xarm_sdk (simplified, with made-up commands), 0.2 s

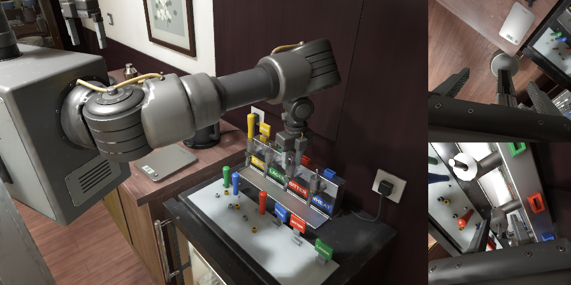R 587 -406 171, 0 0 -100, 80 -60 0, 41. L 384 185 559, 0 0 -100, 0 -100 0, 110. Base. Camera -229 -616 766, 72 45 -53, 50 -86 -4
right.set_servo_cartesian([587.0, -406.4, 171.5, 179.9, -0.3, 53.1])
right.set_gripper_position(316)
left.set_servo_cartesian([383.6, 185.4, 559.2, 180.0, 0.1, 0.0])
left.set_gripper_position(850)
base.move(0.0, 0.0, 0.0)

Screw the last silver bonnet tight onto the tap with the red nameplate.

right.set_servo_cartesian([586.8, -406.2, 171.4, 179.9, -0.3, 52.9])
right.set_gripper_position(215)
left.set_servo_cartesian([383.6, 185.4, 559.3, 180.0, 0.0, 0.0])
